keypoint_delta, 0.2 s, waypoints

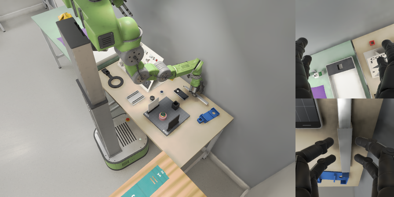R 371 1157 957, 15 97 -19, 76 0 65, 37, tips 18 -26 146, 18 26 146, -18 26 147, -18 -26 146. L -164 763 1462, 46 79 41, 34 26 -90, 126, tips 18 74 147, 18 -74 147, -18 -74 147, -18 74 147. Base. Camera 1203, 0 79 62, 100 0 0

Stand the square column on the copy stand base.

R501522500496500497503499502t500500500i500500500m500500500r500500500 L501500500 B500500500
